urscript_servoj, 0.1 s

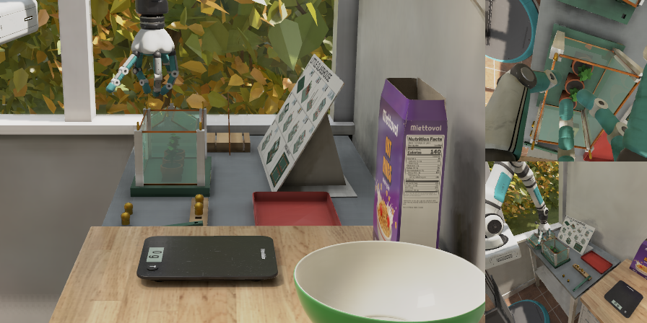R joints -30 33 121 1 26 61, 442 219 207, 0 0 -100, 85 -53 0, 26, tips 0 -21 147, 113 -37 129, 12 17 147, -12 17 147, -112 -37 129. Torso joints 912. Base. Camera 809 -1714 594, -7 96 -28, 100 8 1
servoj([-0.5166, 0.5733, 2.1115, 0.0096, 0.4541, 1.0647])
rq_move(212)
set_thumb([0.000, -0.021, 0.147])
set_index([0.113, -0.037, 0.129])
set_middle([0.012, 0.017, 0.147])
set_ring([-0.012, 0.017, 0.147])
set_little([-0.112, -0.037, 0.129])
set_torso([0.912])
set_base([0.000, 0.000, 0.0000])

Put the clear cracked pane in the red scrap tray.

servoj([-0.4753, 0.5595, 2.1494, 0.0096, 0.4320, 0.8663])
rq_move(210)
set_thumb([0.000, -0.022, 0.147])
set_index([0.113, -0.036, 0.129])
set_middle([0.013, 0.018, 0.147])
set_little([-0.113, -0.037, 0.129])
